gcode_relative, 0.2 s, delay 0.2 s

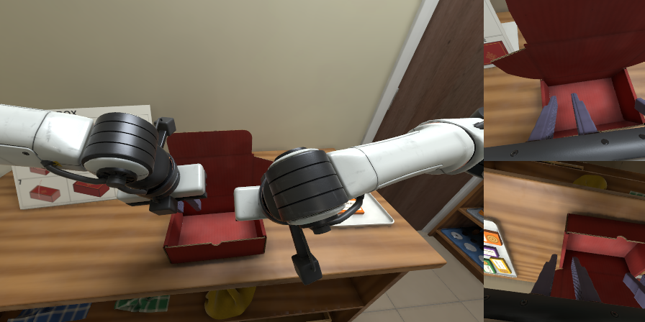R 425 -95 119, 57 -2 -82, 3 100 0, 30. L 460 73 120, 45 -7 -89, -4 -100 6, 30. Base. Camera 157 -12 451, 81 -11 -57, -14 -99 0

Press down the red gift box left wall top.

T2 G91 G1 X-1.5 Y14.5 Z-12.3 A0.5 B-1.5 C0.2 S30.0
